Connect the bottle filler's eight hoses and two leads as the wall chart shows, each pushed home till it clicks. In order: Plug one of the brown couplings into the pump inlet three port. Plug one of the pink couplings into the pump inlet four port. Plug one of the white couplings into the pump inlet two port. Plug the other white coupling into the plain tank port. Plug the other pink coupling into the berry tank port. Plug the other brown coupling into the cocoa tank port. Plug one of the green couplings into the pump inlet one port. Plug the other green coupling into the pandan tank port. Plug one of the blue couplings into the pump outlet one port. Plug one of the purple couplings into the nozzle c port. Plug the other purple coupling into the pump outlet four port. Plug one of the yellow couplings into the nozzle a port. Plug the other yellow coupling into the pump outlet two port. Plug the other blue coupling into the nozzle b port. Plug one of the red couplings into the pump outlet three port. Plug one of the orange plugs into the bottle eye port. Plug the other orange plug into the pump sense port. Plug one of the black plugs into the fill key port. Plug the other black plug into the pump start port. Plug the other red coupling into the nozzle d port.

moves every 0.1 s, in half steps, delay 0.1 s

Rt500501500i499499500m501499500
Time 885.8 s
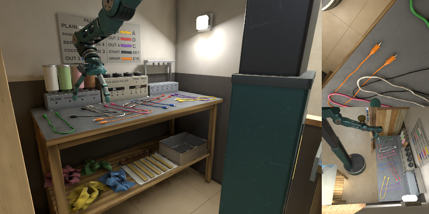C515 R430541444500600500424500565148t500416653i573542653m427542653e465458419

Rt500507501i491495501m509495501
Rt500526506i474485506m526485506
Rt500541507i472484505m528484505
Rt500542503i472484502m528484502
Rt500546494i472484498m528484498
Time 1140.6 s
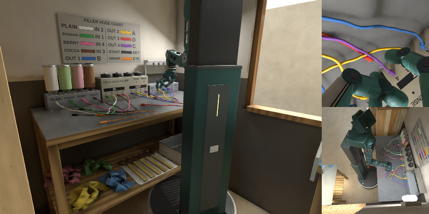C515 R499552571448581528429441538034t500529606i520512653m480512652e541501500

R504498498
hold
hold
hold
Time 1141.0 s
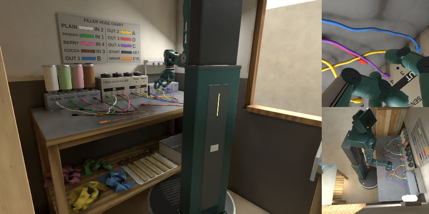C515 R498552571447581527428441536034t500529606i520512653m480512652e541501501

hold
hold
hold
hold
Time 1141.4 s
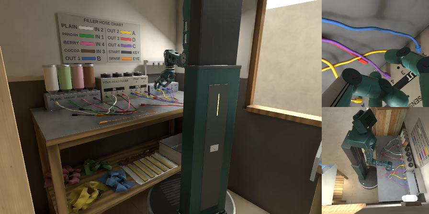C515 R498552571447581527428441536034t500529606i520512653m480512652e541501501

hold
R483508479498490496500 B500500500
R462516457496480492500
R444522436494472488500
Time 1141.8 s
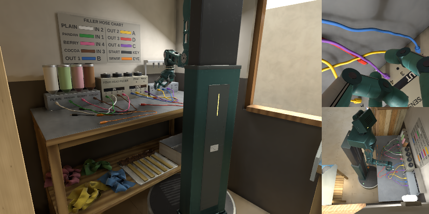C515 R496553569448581525426442535034t500529606i520512653m480512652e541501501

R435526424495464486500
R429528417497460484500
R431526419497464486500
R444520436498470488500
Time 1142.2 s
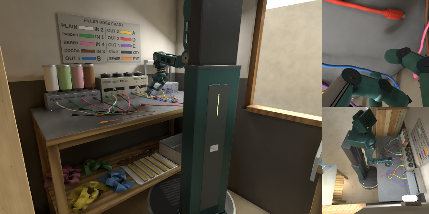C515 R483558553453588510414452516034t500529606i520512653m480512652e541501503

R460516454498478492500
R479508477
hold
hold
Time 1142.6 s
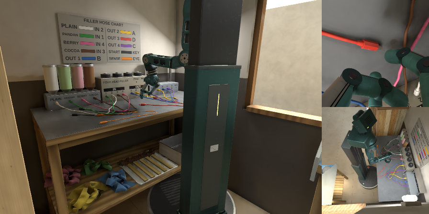C515 R474562542458591502409458502034t500529606i520512653m480512652e538501506

hold
R506516500500494500500
R512534502500488500500
R514542503498488500500
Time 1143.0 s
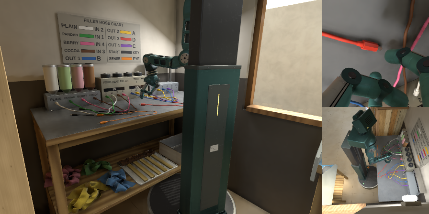C515 R474563542458591501409458501034t500529606i520512653m480512652e538501506

R510540500498492500500
R504534500500496500500
R502528500
R500516500
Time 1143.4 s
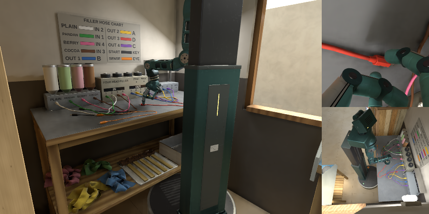C515 R476572542458591497410458495034t500529606i520512653m480512652e538501506

R500504500
hold
hold
Ri491495499m509495500
Ri477487487m522487488
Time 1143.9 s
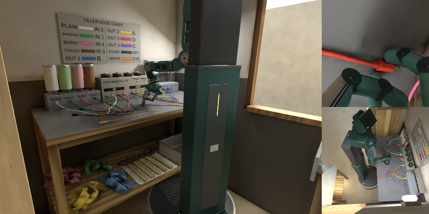C515 R477574542458591497410458495034t500529606i520512653m480512652e538501506

Ri477487486m523487486
Ri478487484m522487484
Ri478487484m522487484
hold
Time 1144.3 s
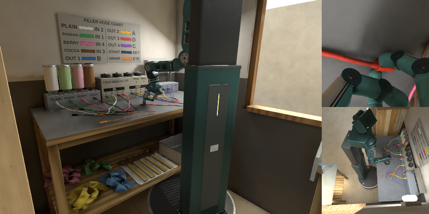C515 R477574542458591497410458495022t500529606i512507650m487507650e538501506

hold
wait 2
R500478500
R500454502500500504500
R500438510500506508500
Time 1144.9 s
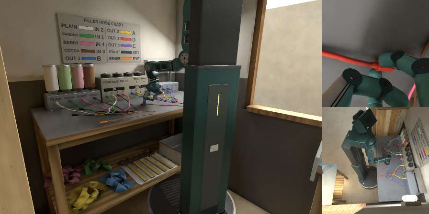C515 R477572542458591497410458495022t500529606i512507650m487507650e538501506

R501432522500514512500
R502438546501528516500
R501448568501540520500
R499462582503546518500
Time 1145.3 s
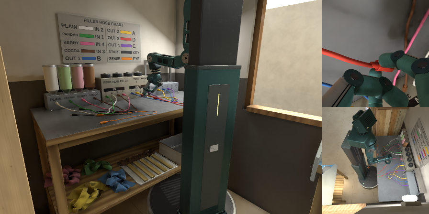C515 R477558548450586503414450505022t500529606i512507650m487507650e540501504

R497476590504550512500
R497488592502554506500
R497500594500556500500
R495510594496554494500
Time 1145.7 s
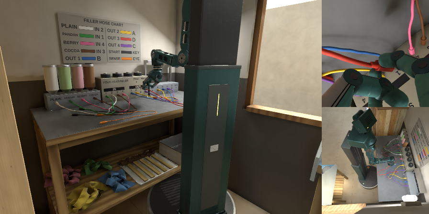C515 R476552568447581524427441535022t500529606i512507650m487507650e536501509

R493518592492552490500
R487526586490544488500
R483532575488532488500
R480530557490516490500
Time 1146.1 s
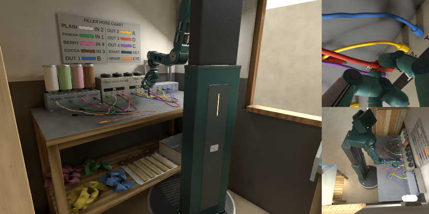C515 R475556588464585537442448563022t500529606i512507650m487507650e525497524

R481524533494502494500
R487514514
hold
R500500498
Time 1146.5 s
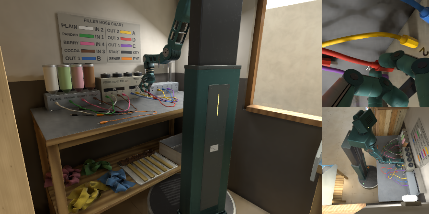C515 R471561597471589535444454569022t500529606i512507650m487507650e517492535

hold
R500502500498500500500
R496506504498500498500
R494510508496500498500
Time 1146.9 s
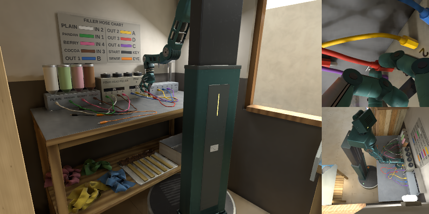C515 R471562596471589535443454569022t500529606i512507650m487507650e517492536

R492514510496502498500
R492514510496502498500
R492508508
R494502508500500498500
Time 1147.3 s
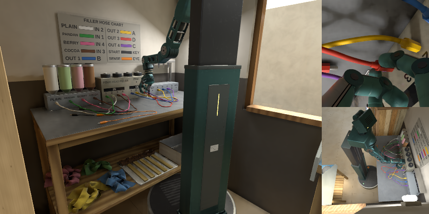C515 R470564598473590533443457570022t500529606i512507650m487507650e514489540

R496500506
R496498506
R496498506
R496498506498500502500
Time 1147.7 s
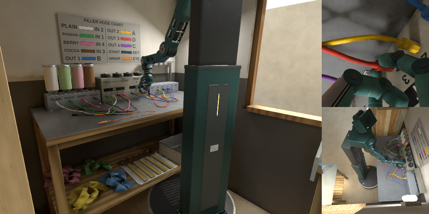C515 R469565599474591533443458570022t500529606i512507650m487507650e512488542

R496500506494500508500
R498500508492500512500
R496500508498500504500
R494500506508500492500
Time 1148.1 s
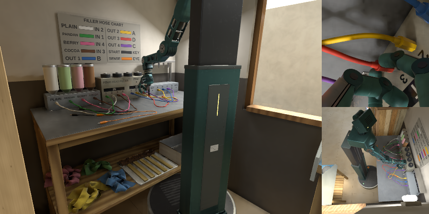C515 R468565600469591529445458572022t500529606i512507650m487507650e512486544

R494498504508500490500
hold
R496500506
hold
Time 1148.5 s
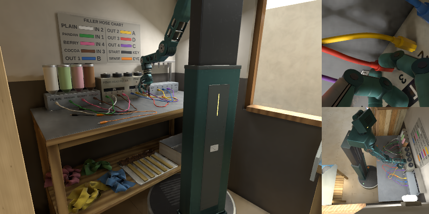C515 R468565600473591532443458571022t500529606i512507650m487507650e511486544

hold
R492498512494500510500
R487498520489500516500
R483496523498500504500
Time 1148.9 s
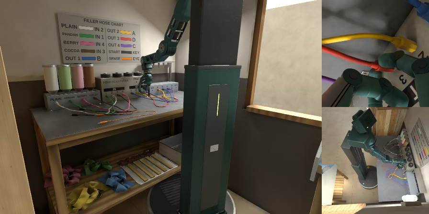C515 R468565601471591530444458572022t500529606i512507650m488507650e511486545

R481496521512500488500
R477494521519500481500
R475494523519500483500
R475494527508500498500
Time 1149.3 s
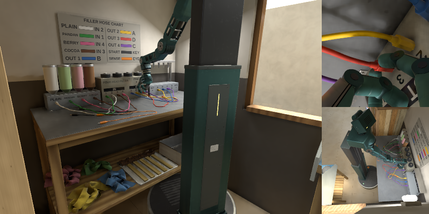C515 R467565602476591533442460570021t500529606i512507649m488507650e507483547

R481496525493500514500
R483494527487500524500
R481494529489500522500
R479494525504500504500
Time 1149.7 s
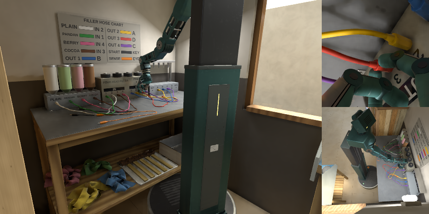C515 R466565603473591530444460572021t500529606i512507649m488507649e507481549

R477494523519500487500
R479494523514500491500
R481496523506500504500
R487496518
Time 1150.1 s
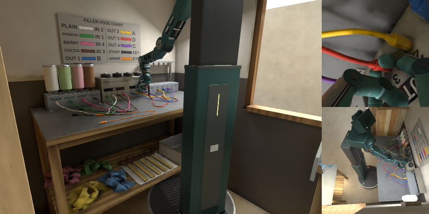C515 R466565603476592532442460571021t500529606i512507649m488507649e506481549

R494498510504498504500
R498500504
R500500498502500502500
R502500498
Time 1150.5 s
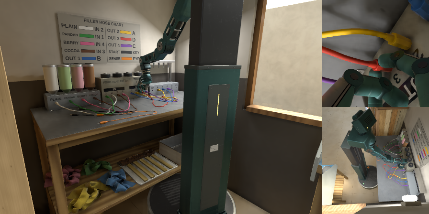C515 R466565603474591532443458571021t500529606i512507649m488507649e508483547

hold
hold
hold
hold
Ri511506499m489506499
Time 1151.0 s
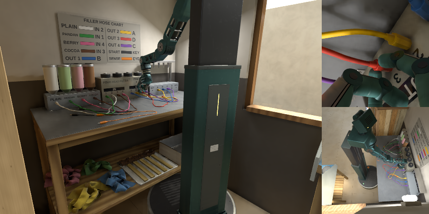C515 R466564603473591533443458570021t500529606i512507649m488507649e509484546

Ri511506498m489506498
Ri511506498m489506498
Ri510506501m491505501
Ri502501503m498501503
